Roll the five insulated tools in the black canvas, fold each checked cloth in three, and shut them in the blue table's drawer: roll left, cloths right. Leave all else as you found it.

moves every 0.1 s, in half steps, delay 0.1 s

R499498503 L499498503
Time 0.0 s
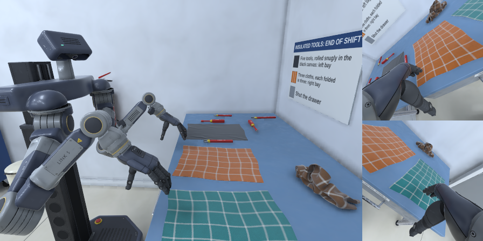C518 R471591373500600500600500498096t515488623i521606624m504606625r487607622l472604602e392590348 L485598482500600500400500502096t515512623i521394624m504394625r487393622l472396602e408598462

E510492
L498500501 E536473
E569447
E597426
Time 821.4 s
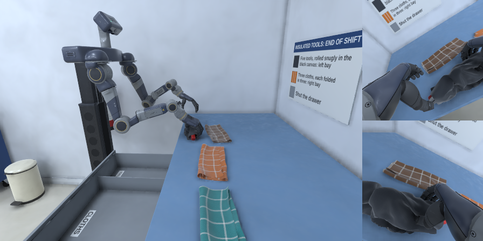C518 R516611534508596525599495490044t515517624i521577625m504575625r488575622l473578610e412586511 L511590584507598482401509510079t515500624i521406625m504406625r487405622l472405607e428582638

Rt500496500i500504500m500505500r500505500l500505500
Ri500502500r500504500
Rt500495500i500504500m500505500r500505500l500505500
Rr500504500
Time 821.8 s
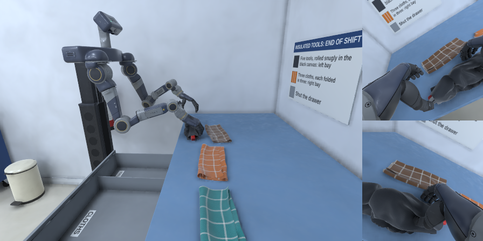C518 R516611534507596525599496490053t515513624i521581625m504581625r487581622l473584610e412586511 L511590584507598482401509510079t515500624i521406625m504406625r487405622l472405607e428582638

Rt500495500i500505500m500505500r500505500l500505499
hold
Rt500495500i500505500m500505500r500505500l500502500
R498498498
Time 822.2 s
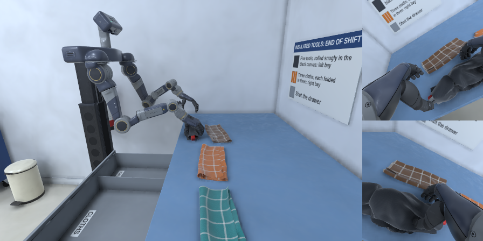C518 R516611534507596525599496490064t515508624i521586625m504586625r487587622l473589609e412586511 L511590584507598482401509510079t515500624i521406625m504406625r487405622l472405607e428582638

R498496498500500502500t500497500i500503500r500503500l500502500
R498492498l500502499
R498484500500500502500m500501500r500501500l500503499
R500474500500500502500t500499500
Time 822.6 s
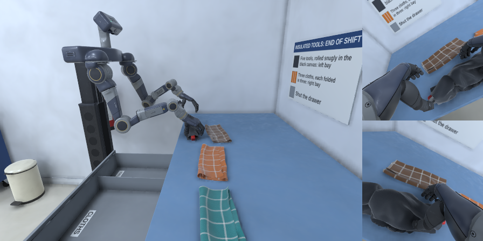C518 R516610534505597525599497490070t515504624i521590625m504589625r487590622l473589609e413586511 L511590584507598482401509510079t515500624i521406625m504406625r487405622l472405607e428582638

R500468498500500502500t500499500i500501500m500501500r500501500l499503499
R498464498500500502500
R498462498500500502500t500499500i500501500m500501500r500501500
R498462498l500501500
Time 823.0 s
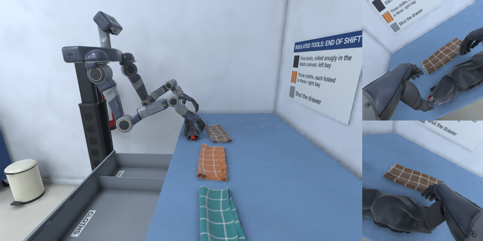C518 R516603534504597526599499489072t515503624i521590625m504590625r487591622l473593608e416585511 L511590584507598482401509510079t515500624i521406625m504406625r487405622l472405607e428582638

R498470498500500502500
R498478498
R498486498
hold
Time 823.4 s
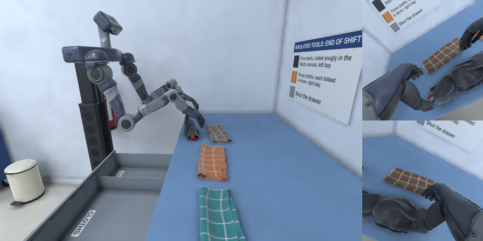C518 R516597533503597526599500489073t515503624i521591625m504591625r487591622l473592608e419584511 L511590584507598482401509510079t515500624i521406625m504406625r487405622l472405607e428582638

R498498500
hold
hold
hold
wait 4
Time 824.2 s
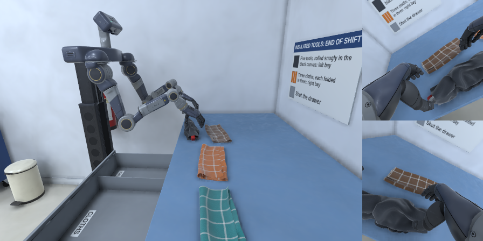C518 R516597533503597526599500489073t515503624i521591625m504591625r487591622l473592608e419583511 L511590584507598482401509510079t515500624i521406625m504406625r487405622l472405607e428582638

hold
hold
hold
hold
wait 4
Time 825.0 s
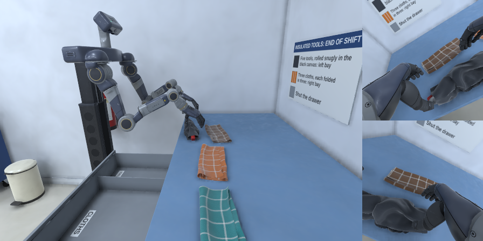C518 R516597533503597526599500489073t515503624i521591625m504591625r487591622l473592608e419583511 L511590584507598482401509510079t515500624i521406625m504406625r487405622l472405607e428582638

hold
hold
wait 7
R502496498500498500500l500501500 L504498496500498502500i500501500r500501500
R506494495498496500500t500501500i500499500r500498500l500499500 L511498491r500503500l500502501
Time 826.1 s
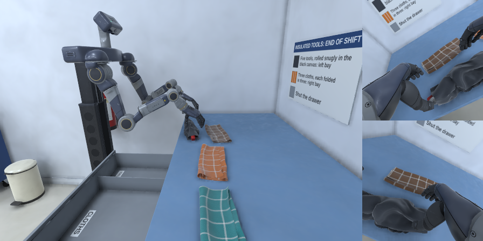C518 R516597533503597526599500489073t515503624i521591625m504591625r487591622l473592608e419583511 L511590584507598482401509510079t515500624i521406625m504406625r487405622l472405607e428582638

R513492491494496501500t500505500i500496500m500499500 L523500486502496502500t500494501i500504501m500501500
R519490486494494501500t500503500m500497500r500497500l500498501 L530502481502492504500t500497500i500504500m500503500r500503500l500503501
R524490483492490499500t500503500m500498500 L538504476505490506500t500496500i500504500m500505500r500503500l500503501
R530492481492490499500t501508500i500495500m500496500r500496500l500497501 L544504473505490506500i500504500m500505500r500505500l500504501
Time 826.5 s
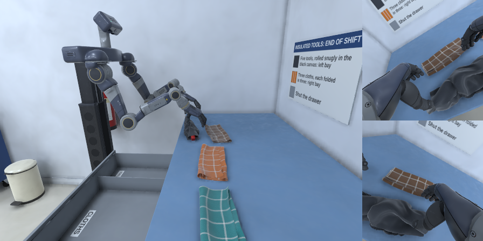C518 R518596531501597523600500493068t515506624i521587625m504590625r487589622l473591608e423582510 L515590581505598483400507507074t515497625i521410626m504407625r487408622l473407608e435579638

R534494480492490501500t500501500i500498500m500499500r500497500 L543506471502490504500t500497500i500503500m500505500l500503501e555468484
R536494480490490501500t500505500i500496500m500497500r500496500l499496500 L543508471502490504500t500497500i500505500m500505500r500505500l500505501
R536496480490490499500t499500500i500499500m500497500l499498500 L541510472504490504500t500496500m500505500r500504500
R538498478492492499500t500503500i500498500m500499500r500495500l500496500 L541512472502490504500i500505500m500505500r500505500l500505500
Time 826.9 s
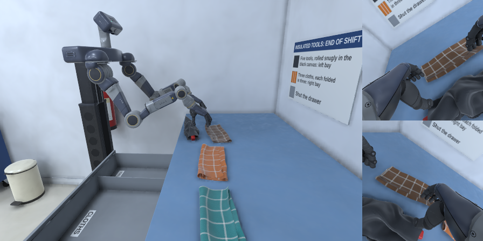C518 R526595527499599516600500501061t515510624i521584625m504587625r487585622l473587609e430577508 L525592575502599486400502499065t515494625i521415625m504414625r487414622l473412609e446572634

R542506476496496498500t500508500i500495500m500498500l500497500 L540518474t500496500i500504500m500504500r500504500
R544514475t500504500m500495500r500496500l500496500 L538522476500498500500t500496500i500505500m500505500r500504500l500503500
R540520478 L532524479t500496500i500503500r500503500l500502500
R536522480t500500499i500498500m500495500r500498500l500498500 L526524483t500496500i500502500r500503500l500503500
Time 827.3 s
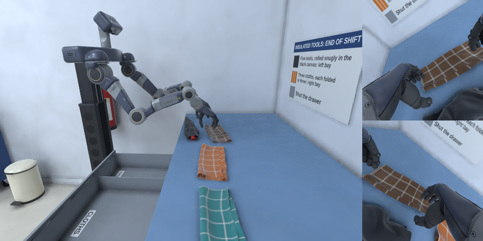C518 R536596521499599512600500505050t515516625i521579625m504583625r487580622l473582609e437572506 L535596569500599488400499495055t515490625i521420625m504420625r487419622l473417609e454567628

R527518485t500503500m500500499 L519520488t500496500i500501500
R517510490t501508499i500496499m500499499r500499500l500499500 L511510491t500498500i500502500m500501500
R506504495t500501500i500499500m500499500 L504504496t500493499i500505499m500503499
Rt500497500i500501500m500497500 Lt500498500i500502500m500501500
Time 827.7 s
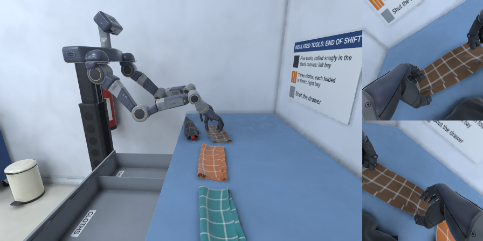C518 R543601518499599512600500505044t515519624i521576625m504580625r487578622l473580609e441568505 L540600566500599488400500495048t515485625i521423626m504422625r487422622l473420609e456565624

Ri500502501m500498501 Li500498500m500499500
R498498500 Lt500502500
hold
R498502500 L498502500
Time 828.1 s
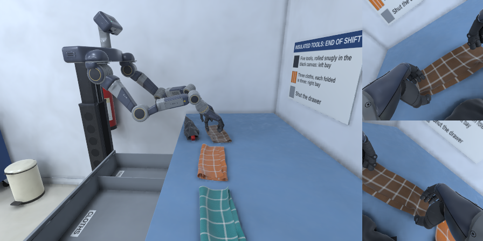C518 R543601518499599512600500505046t515517624i521577626m504577626r487578622l473580609e441568505 L540601565501599488400500495045t515483624i521423625m504423625r487422622l473420609e456565624

R498506500 L498506500
R498512502 L498512500
R498518502 L498518500
R498522500 L498524500
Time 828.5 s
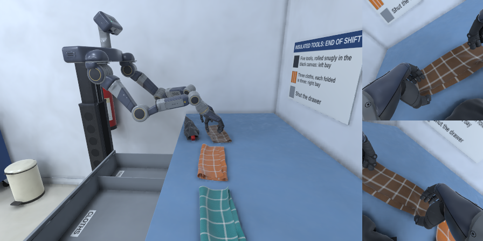C518 R543602518500599512600500505046t515516624i521577626m504577626r487578622l473580609e441569506 L540602565501599488400500495046t515484624i521422625m504422625r487422622l473420609e455565624

R500526500 L498526502
R500528500 L498526502
R498526500 L498528500
R498524500 L498524500
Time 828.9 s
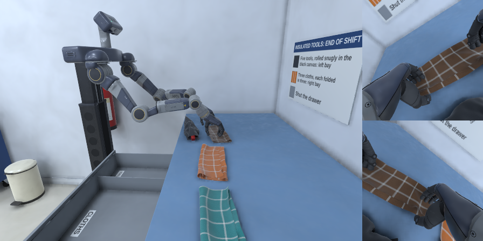C518 R543608518499599512600500505046t515516624i521577626m504577626r487578622l473580609e440569506 L540608566501599488400500495046t515484624i521422625m504422625r487422622l473420609e454567623

R498520500 L498518500
R498514500 L498514500
R498508502 L498508500
hold
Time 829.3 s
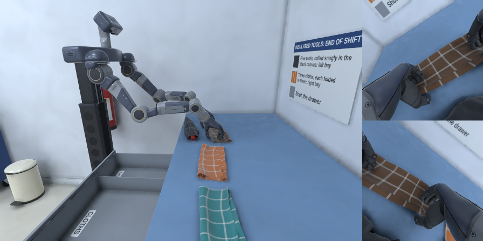C518 R543613518499599512600500505046t515516624i521577626m504577626r487578622l473580609e440570506 L540613565501599488400500495046t515484624i521422625m504422625r487422622l473420609e453568623

Rm500501500 L498502502
hold
hold
Rt500504500i500495500m500496500r500496500l500497500 Lt500496500i500504500m500504500r500504500l500503500
Rt500505500i500494500m500495500r500495500l500496500 Lt500495500i500505500r500505500l500504500
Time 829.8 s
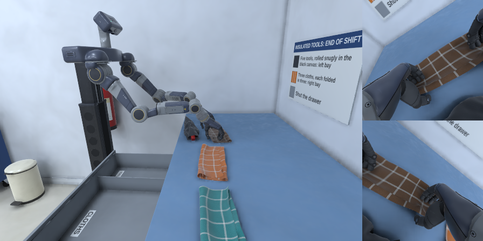C518 R543613518500599512600500505046t515516624i521577626m504577625r487578622l473580609e440570506 L540613566501599488400500495046t515484624i521423625m504423625r487423622l473420609e453568623

R496500500i500494499r500495500l500496500 L496500500t500495500i500505500m500504500r500505500l500504500
Rt500504500i500494499m500496500r500495500l500496500 Lt500496500i500505500m500504500r500505500l500504500
Rt500503500i500495500m500496500r500495500l500496500 Lt500496500i500505500m500504500r500505500l500504500
Rt500503500m500496500r500495500l500496500 Lt500496500i500505500m500504501r500505500l500504500
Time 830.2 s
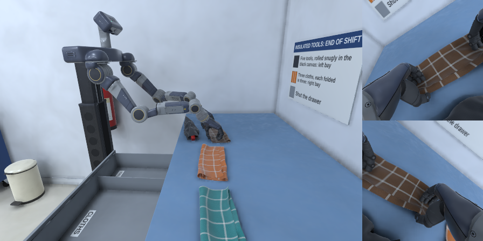C518 R543613518500599512600500505033t515522624i521569625m504571625r487571622l473574609e440570506 L540613566501599488400500495034t515478624i521430625m504428625r487429622l473426609e453568623

Rt500503500i500496500m500496500r500495500l500496500 Lt500496500i500505500m500504501r500505500l499504500
R498500500t500504500i500495500m500496500r500495500l500496500 Lt500496500i500505500m500504500r500505500l499505500
Rt500504500i500495500m500496501r500494500l500495500 Lt500496500i500505500m500505500r500505500l500505500
Rt500504500i500496500m500497501r500494500l500495500 Lt500496500i500505500m500505500r500505500l500506500
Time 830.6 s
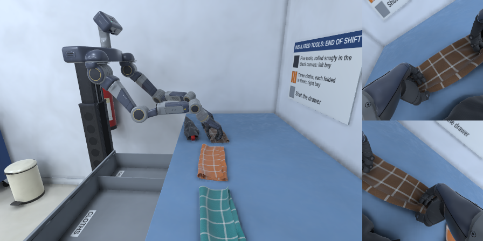C518 R543613518500599512600500505024t515526624i521563625m504566625r487565622l473569609e440570506 L540613566501599488400500495023t515473624i521436625m504434625r487435622l472432609e453568623

Rt500504500i500495500m500496500r500494500l500495500 Lt500496500i500505500m500504500r500505500l500506500
Rt500504500i500495500m500495500r500494500l500495500 Lt500496500i500505500m500505500r500505500l500506500
Rt499504500i500495500r500494500l500495500 Lt500495500i500505500m500505500r500505500l500506500
Rt499504500i500495500m500496500r500494500l500495500 Lt499495500i500505500m500505500r500505500l500506500
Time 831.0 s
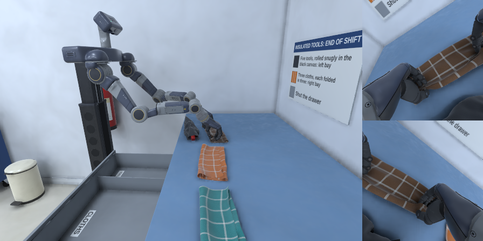C518 R543613518500599512600500505013t516530624i521557625m504560625r487558622l473563609e440570506 L540613566501599488400500495013t516469625i521442625m504439625r487441622l472439609e453568623

Rt500504500i500495500m500496500r500494500l500495500 Lt499495500i500505500m500505500r500505500l500506500
Rt500505500i500494500m500496501r500494499l500495500 Lt499494500i500506500m500505500r500506500l500506500
Rt500505500i500494499m500496501r500494499l500495500 Lt500493499i500507499m500505500r500506500l500506500
Rt500506500i500494498m500496500l500494500 Lt500492499i500508498m500506500r500506500l500505500
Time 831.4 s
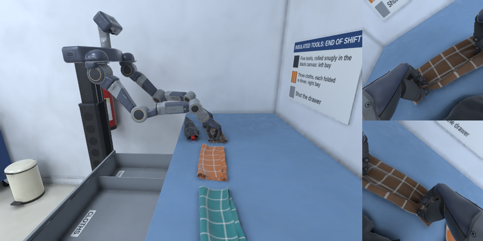C518 R543613518500599512600500505004t515534625i521552626m504555625r487550622l473556609e440570506 L540613566501599487400500495005t515466625i521446627m504444626r487448622l472447610e453568623

Rt500507500m500494500l500494500 Lt500496499m500506499
Rt500503499m500495500 L498504500i499503499m500507499
Ri499496499m500495500 Lt500491498i499504499m500502499
Rt501511497i499498499m500499499 Lt500486496i499506498m501502498
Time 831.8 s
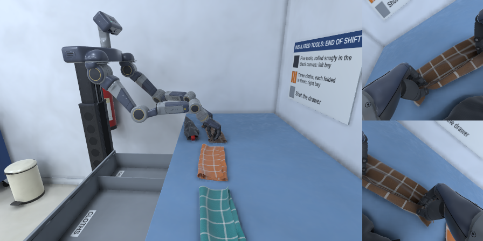C518 R543613518500599512600500505001t515534626i522550625m504550626r487547621l473550610e440570506 L540613565501599487400500495002t515466626i521449626m504449626r487453622l472451610e453568623

Rt501517496i499496498m500499498 Lt501481495i499509497m501503498
Rt502521494i499493497m500498498 Lt501481494i499510496m500504498
hold
Rt502521493m500496498
hold
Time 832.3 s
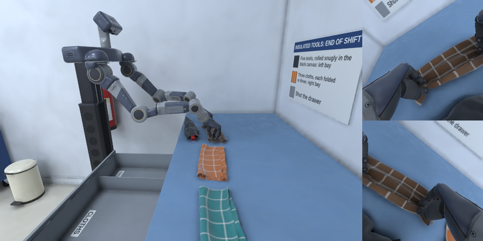C518 R543613518500599512600500505000t515535626i521549625m504551625r487547621l473549610e440570506 L540613565501599487400500495000t515463625i521448626m503448626r487453622l472451610e453568623

L496504500m501505498
R496502498 Le504496504
hold
hold
L496504500
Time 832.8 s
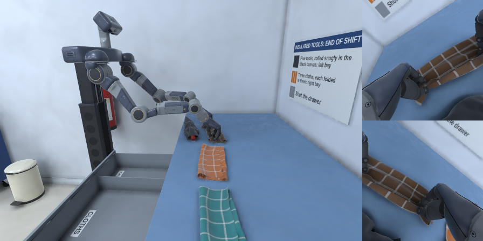C518 R543613518500599512600500505000t515536626i521549625m504551625r487547621l473549610e439570506 L540613565501599488400500495000t515463625i521448626m504448626r487453622l472451610e454567623

R496500500
L496504500
hold
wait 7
R500494498 L500496500
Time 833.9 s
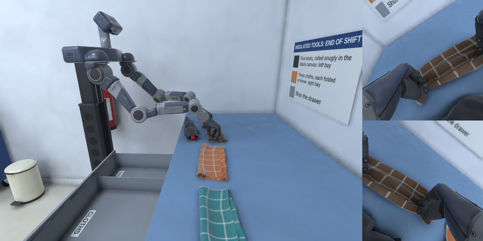C518 R543613518500599512600500505000t515536626i521549625m504551625r487547621l473549610e439570506 L540613565501599487400500495000t515463625i521448626m504448626r487453622l472451610e453568623

R504486498 L504488500
R510472499500502500500 L510474501500502500500
R510460499 L514462501500504500500
R508450499500504500500 L514452501500504500500
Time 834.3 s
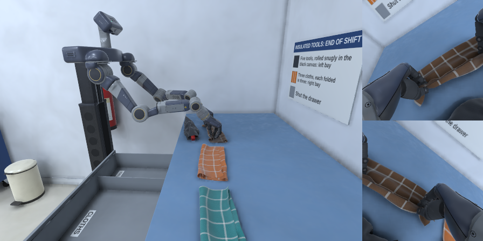C518 R544610518499599512600500504000t515536626i521549625m504551625r487547621l473549610e441569506 L541610565500599488400500496000t515463625i521448626m504448626r487453622l472451610e455566623

R508444499 L514444501500504500500
R502442504500504500500 L510440503500504498500
R499440506500506498500 L507440505500506498500
R495440511500506500500 L505440514500506500500
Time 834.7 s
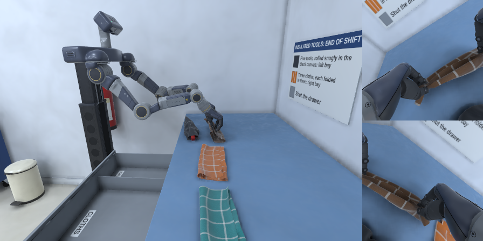C518 R546598518500599512600500501000t515536626i521549625m504551625r487547621l473549610e444566506 L544598565500599488400500499000t515463625i521448626m504448626r487453622l472451610e458562623

R494440517500506500500 L504440518500506500500
R492442519500506500500 L504442520500506500500e518474514
R488444519500506500500 L502444520500506500500
R486446518498504500500e512486499 L498446518500506500500
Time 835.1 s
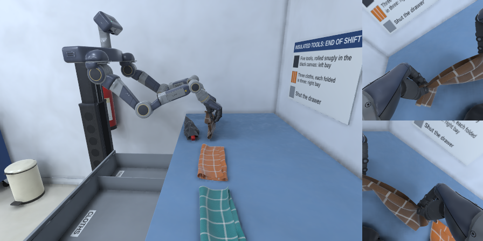C518 R545585521501599513600500496000t515536626i521549625m504551625r487547621l473549610e446564507 L546585569500599488400500504000t515463625i521448626m504448626r487453622l472451610e461558626

R482450518500504500500 L492450517
R473454515500506500500 L482454516500504500500
R463456516 L473456515500506500500
R461462514500504502500 L469462515
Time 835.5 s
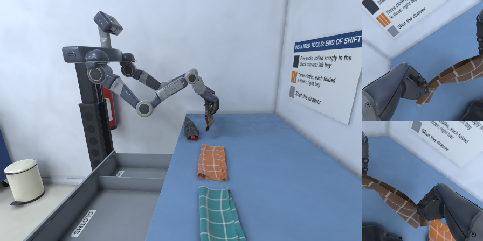C518 R540574525501599512600499492000t515536626i521549625m504551625r487547621l473549610e447563508 L543575573500599487400500507000t515463625i521448626m504448626r487453622l472451610e463555629

R463470514500504502500 L471470513500504500500
R473480509500502500500 L477480508500504502500
R481486506 L484486506
L490492503
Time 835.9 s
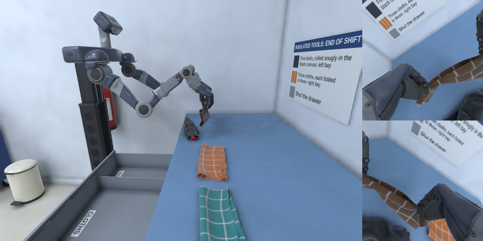C518 R533569528502599512600500490000t515536626i521549625m504551625r487547621l473549610e445564508 L538569575499599487401500510000t515463625i521448626m504448626r487453622l472451610e462555632

hold
hold
hold
hold
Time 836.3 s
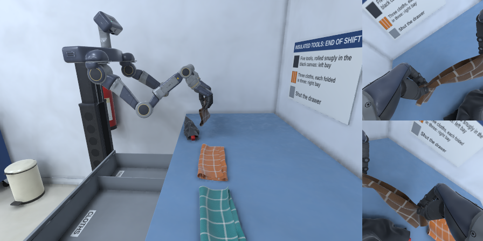C518 R533568528501599512600500490000t515536626i521549625m504551625r487547621l473549610e445564508 L538568575498599488401500510000t515463625i521448626m504448626r487453622l472451610e462555632

R496498498500502500500
hold
hold
hold
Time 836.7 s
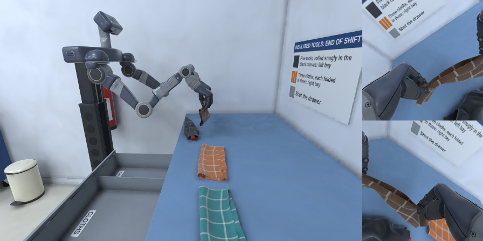C518 R533568528501599512599500489000t515536626i521549625m504551625r487547621l473549610e445564509 L537568575498599488401500510000t515463625i521448626m504448626r487453622l472451610e462555632

hold
hold
hold
hold
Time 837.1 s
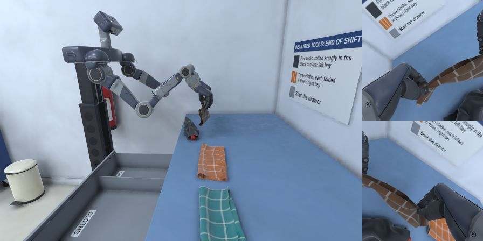C518 R533568528501599512599500489000t515536626i521549625m504551625r487547621l473549610e445565509 L538568575498599488401500510000t515463625i521448626m504448626r487453622l472451610e462555632

hold
hold
hold
B498498500
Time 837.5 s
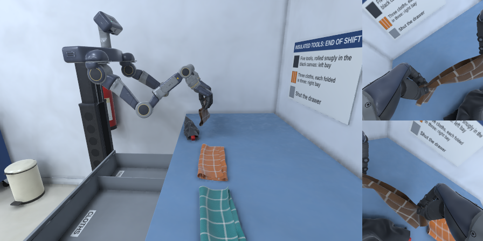C518 R533568528501599512599500489000t515536626i521549625m504551625r487547621l473549610e445565509 L538568575498599488401500510000t515463625i521448626m504448626r487453622l472451610e462555632

B490493500
R496498498 B478485500
B467477500
L487490493502500498500 B459471500
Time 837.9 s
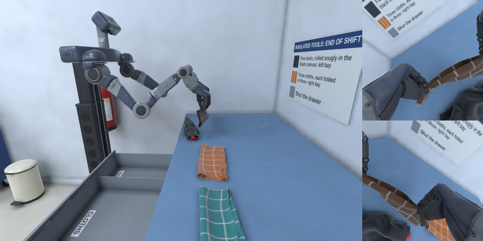C518 R527569525501599512599501489000t515536626i521549625m504551625r487547621l473549610e440565506 L532569573498599487401499510000t515463625i521448626m504448626r487453622l472451610e457555630

L491494493 B454467500
B452466500
B454468500
B459471500
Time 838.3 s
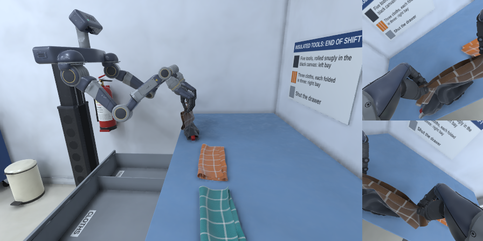C518 R504568511502599512599500489000t515536626i521549625m504551625r487547621l473549610e419565494 L509568559499599488401500510000t515463625i521448626m504448626r487453622l472451610e436555618

B467476500
B477484500
B489492500
B498496500
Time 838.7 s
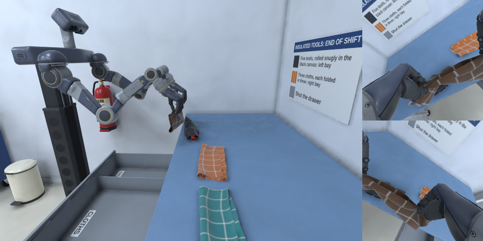C518 R490568503502599512599500489000t515536626i521549625m504551625r487547621l473549610e404564485 L494568551499599488401500510000t515463625i521448626m504448626r487453622l472451610e420555609

B500492500
B499484501
B498476501
B497468500
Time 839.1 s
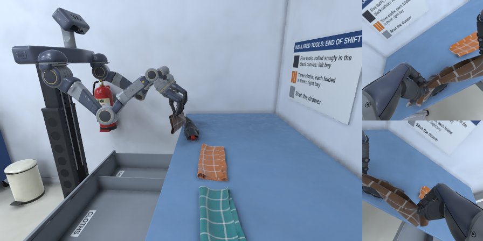C518 R491569501501599512599500490000t515536626i521549625m504551625r487547621l473549610e403564481 L495569548498599487400499510000t515463625i521448626m504448626r487453622l472451610e419555605

B496461500
B495455500
B495449500
B495444501
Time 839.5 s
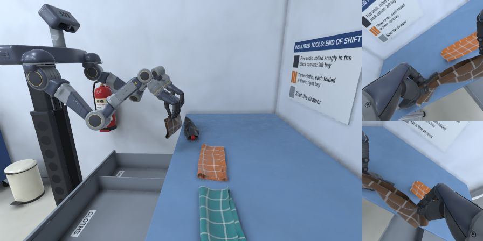C518 R486568482501599512599500489000t515536626i521549625m504551625r487547621l473549610e399565465 L491568529499599488401500510000t515463625i521448626m504448626r487453622l472451610e416555589

B495440501
B494437500
B494434500
B494432501
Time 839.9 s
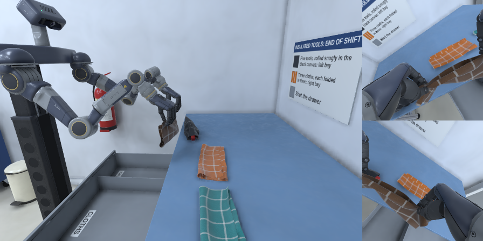C518 R481568455501599512599500490000t515536626i521549625m504551625r487547621l473549610e394565439 L486568503499599488400500510000t515463625i521448626m504448626r487453622l472451610e411555563

B494431501
B494431500
B494431500
B494433501
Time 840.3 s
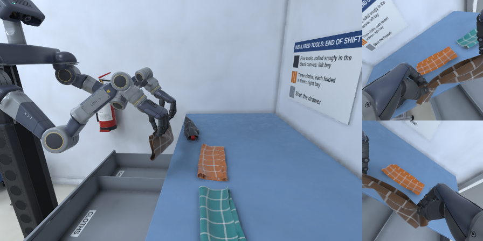C518 R475568425501599512599500490000t515536626i521549625m504551625r487547621l473549610e389565410 L480568473499599488400500510000t515463625i521448626m504448626r487453622l472451610e405555533

B494436501
B494440500
B494444500
B495449500
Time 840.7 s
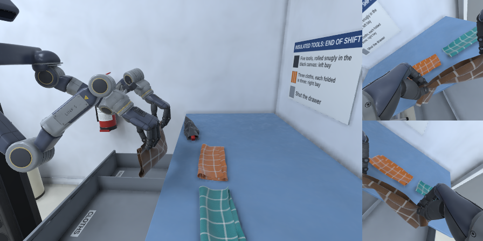C518 R470568398501599512600500490000t515536626i521549625m504551625r487547621l473549610e383565382 L474568445499599488400500509000t515463625i521448626m504448626r487453622l472451610e399555505

B496454500
B497460500
B497467501
B497475501
